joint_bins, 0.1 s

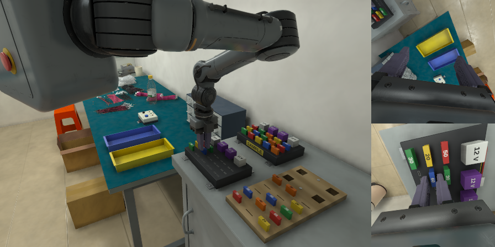R joints 83 28 -114 101 -64 -11 -83, 418 -132 74, 0 0 -100, 91 -42 0, 18. L joints 149 41 -121 139 -65 36 -152, 320 184 415, 0 0 -100, -42 91 0, 94. Torso joints 724. Base. Camera -226 -577 550, 69 57 -44, 62 -78 -3

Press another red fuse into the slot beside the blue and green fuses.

131 136 128 138 126 127 129 49 128 128 128 128 128 128 128 255 128 128 128 128
